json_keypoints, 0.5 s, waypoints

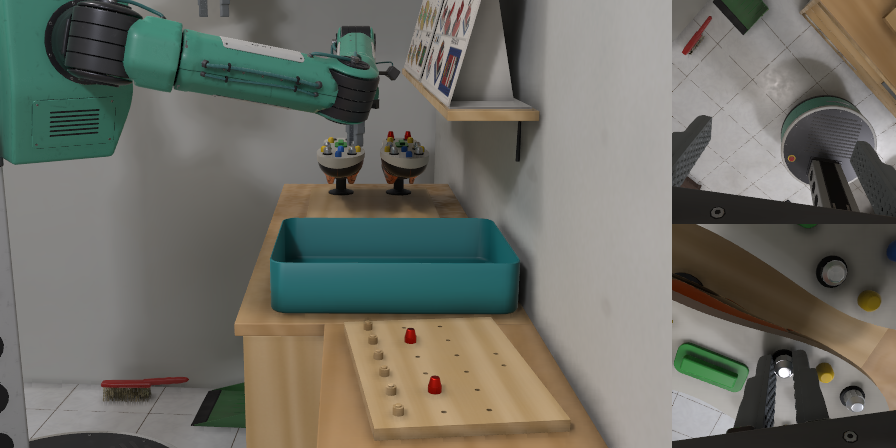R 673 -62 164, 0 1 -100, 2 -100 -1, 14. L 552 373 437, 0 0 -100, 0 -100 0, 110. Base. Camera -348 -1546 431, 53 81 -24, 84 -55 0
{"right": {"points": [673.1, -62.2, 283.9, 673.0, -44.5, 163.9, 673.8, -78.6, 163.8]}, "left": {"points": [551.9, 373.4, 556.7, 551.6, 308.2, 436.8, 551.7, 438.2, 436.6]}, "base": [0.0, 0.0, 0.000]}

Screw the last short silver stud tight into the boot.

{"right": {"points": [673.2, -62.5, 283.9, 668.6, -37.9, 164.0, 677.6, -86.2, 163.8]}, "left": {"points": [551.7, 373.2, 556.7, 551.6, 308.1, 436.8, 551.6, 438.1, 436.7]}, "base": [0.1, 0.1, 0.000]}
